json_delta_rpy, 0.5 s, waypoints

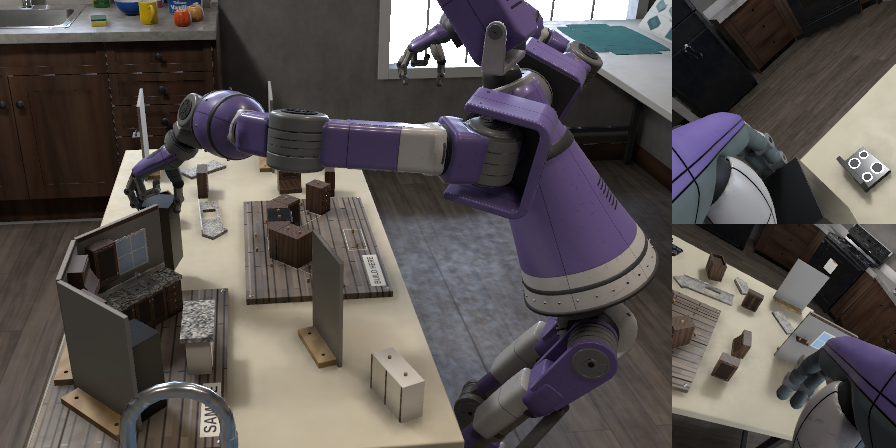R 346 -426 287, 0 0 -100, 99 17 0, 63, tips 15 7 124, 23 86 125, 6 85 125, -10 40 66. L 692 221 167, 0 0 -100, -97 -24 0, 53, tips 15 -12 124, 23 -79 125, 6 -79 125, -10 -39 58. Base. Camera -148 1413 831, 33 -83 -44, -93 -37 1

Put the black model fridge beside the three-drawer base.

{"right": {"position": {"x": -0.5, "y": -0.2, "z": 0.3}, "thumb": {"thumb_x": 0.1, "thumb_y": 0.1, "thumb_z": 0.0}, "index": {"index_x": 0.0, "index_y": 0.2, "index_z": 0.0}, "middle": {"middle_x": 0.0, "middle_y": 0.2, "middle_z": 0.0}, "ring": {"ring_x": -0.1, "ring_y": 0.4, "ring_z": -0.2}}, "left": {"position": {"x": -44.5, "y": -21.5, "z": 81.1}, "rotation": {"roll": 0.2, "pitch": 0.0, "yaw": -28.5}, "grip": 0.39, "thumb": {"thumb_x": 0.9, "thumb_y": -22.7, "thumb_z": -4.0}, "index": {"index_x": -0.9, "index_y": 10.6, "index_z": -1.1}, "middle": {"middle_x": -0.4, "middle_y": 11.4, "middle_z": -3.1}, "ring": {"ring_x": 0.0, "ring_y": 0.1, "ring_z": 0.0}}}
